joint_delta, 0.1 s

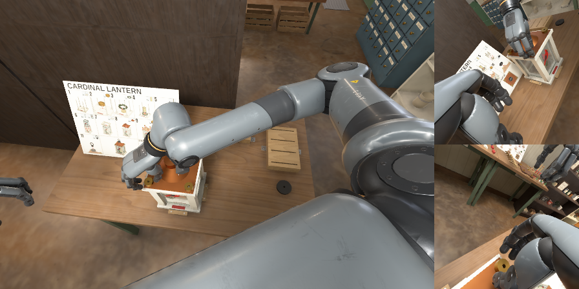R joints 56 49 -79 128 58 -45 7, 387 66 1073, 0 4 -100, 9 100 4, 30, tips 17 23 124, 26 70 125, 6 70 124, -13 40 65. L joints 93 124 -122 120 -47 45 104, 385 328 1168, 0 1 -100, -50 87 1, 45, tips 17 -16 123, 26 -77 125, 6 -77 125, -13 -40 66. Torso joints 854. Base. Head -23 57. Camera 114 -28 1595, 50 -21 -84, -39 -92 0

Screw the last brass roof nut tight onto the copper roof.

R586477499422814489142501t500500500i500500500m500500500r500500501 L500500500500500500500500t500500500i501500500m500500500r500500500 B500500500
